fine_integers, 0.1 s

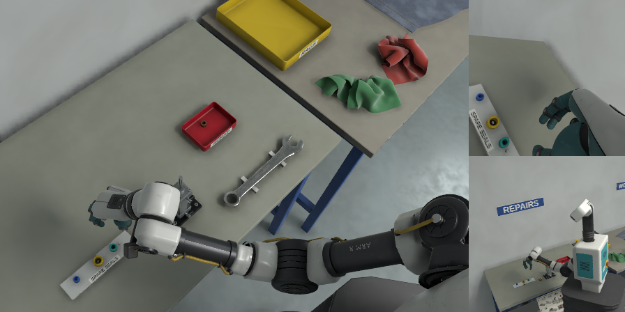R 630 -234 128, 7 -5 -100, 99 -14 7, 30, tips 15 24 124, 24 69 126, 6 70 126, -10 40 66, -22 39 60. Base. Camera 408 134 1157, -3 -50 -86, -99 -13 11
62998,-23362,12778,23156,20021,291,3037,1479,2418,12421,2374,6933,12553,643,6977,12568,-1014,4005,6617,-2155,3865,5990,0,0,0

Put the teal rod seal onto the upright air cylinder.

63432,-21345,8176,23942,20162,-26,3041,1463,2418,12417,2372,6972,12552,640,6980,12565,-1022,4016,6558,-2130,3861,5994,0,3,-2
